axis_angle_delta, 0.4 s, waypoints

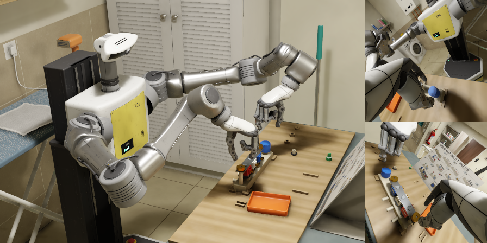R 607 -94 141, 3 2 -100, 87 48 4, 21, tips 14 22 134, 16 71 136, 7 47 80, -11 44 71. L 599 142 139, -2 -3 -100, 69 72 -4, 31, tips 13 -18 134, 16 -83 136, 7 -47 81, -11 -43 72. Base. Camera 1184 -1476 954, -45 79 -42, 88 47 -6

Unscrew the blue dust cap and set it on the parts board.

right position: 0.0 0.0 0.0; gripper: 0.8; thumb: 0.1 0.8 0.0; index: 0.1 -1.1 0.0; middle: 0.0 0.0 0.0; ring: 0.0 0.0 0.0
left position: -0.1 -2.0 -2.5; rotation: 0.00 0.01 -1.00 14.8; gripper: 3.1; thumb: 0.0 -0.1 0.0; index: 0.0 0.0 0.0; middle: 0.1 0.0 0.0; ring: 0.0 0.0 0.0
base: 0.0 0.0 0.0
